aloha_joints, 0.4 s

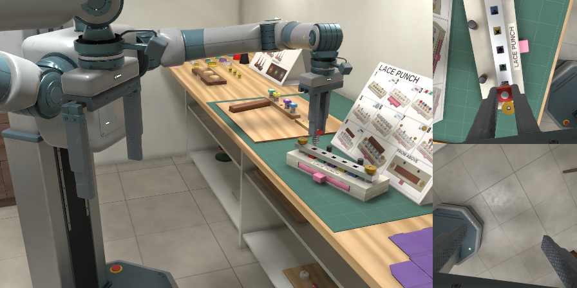R joints -1 116 20 120 -59 92 -145, 400 -451 1072, 0 0 -100, 0 -100 0, 128. L joints 94 40 -84 98 -86 98 25, 623 224 926, 0 0 -100, -54 -84 0, 23. Torso joints 593. Base. Camera 775 -987 1382, -32 86 -39, 94 35 0
[1.643, 0.701, -1.468, 1.709, -1.496, 1.712, 0.442, 0.18, -0.022, 2.021, 0.348, 2.088, -1.023, 1.602, -2.531, 1.00, 0.593, 0.000, 0.000, 0.000]

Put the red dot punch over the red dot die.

[1.634, 0.704, -1.471, 1.717, -1.503, 1.704, 0.445, 0.00, -0.023, 2.021, 0.348, 2.087, -1.024, 1.602, -2.531, 1.00, 0.593, 0.000, 0.000, 0.000]
